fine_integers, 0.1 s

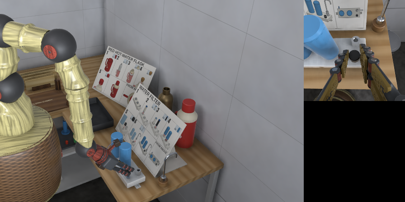R 454 -183 92, 65 13 -75, 19 -98 -1, 26. Camera 85 -1185 1156, 36 76 -55, 92 -39 5
45377,-18312,9210,-28558,-2625,-10874,2579

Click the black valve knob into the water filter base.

45345,-18344,9017,-28604,-2607,-10861,1382
